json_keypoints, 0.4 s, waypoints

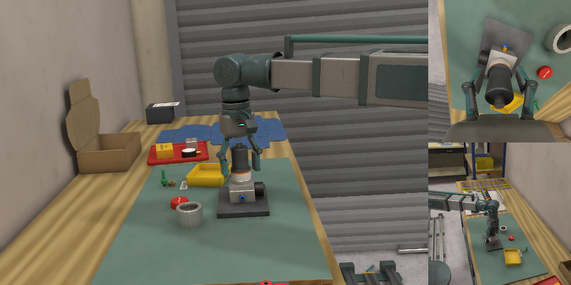R 579 -291 99, -1 0 -100, 93 36 0, 65. Camera 557 742 447, 7 -96 -26, -100 -5 -8
{"arm": {"points": [579.3, -290.6, 218.7, 539.2, -305.6, 98.9, 618.2, -275.6, 98.5]}}

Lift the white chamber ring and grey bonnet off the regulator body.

{"arm": {"points": [578.4, -290.6, 215.0, 552.3, -299.3, 95.1, 604.1, -282.3, 95.0]}}
